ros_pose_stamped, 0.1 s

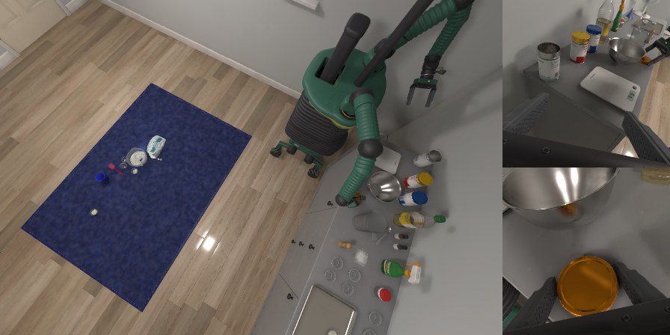R 379 -534 817, 51 50 -70, 70 -71 0, 84. L 429 132 1021, 35 -77 -53, -91 -41 -1, 110. Base. Camera -144 -1054 2012, -11 28 -95, 86 50 4
right_pose: {position: {x: 0.3794, y: -0.5345, z: 0.8170}, orientation: {x: -0.852, y: -0.351, z: -0.359, w: 0.148}}
right_gripper: {position: 0.0845}
left_pose: {position: {x: 0.4291, y: 0.1322, z: 1.0206}, orientation: {x: 0.733, y: -0.479, z: 0.408, w: 0.259}}
left_gripper: {position: 0.1098}
base: {forward: 0.0000, left: 0.0000, turn_left: 0.000}

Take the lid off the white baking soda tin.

right_pose: {position: {x: 0.3794, y: -0.5343, z: 0.8170}, orientation: {x: -0.852, y: -0.351, z: -0.358, w: 0.149}}
right_gripper: {position: 0.1015}
left_pose: {position: {x: 0.4290, y: 0.1326, z: 1.0207}, orientation: {x: 0.733, y: -0.479, z: 0.408, w: 0.259}}
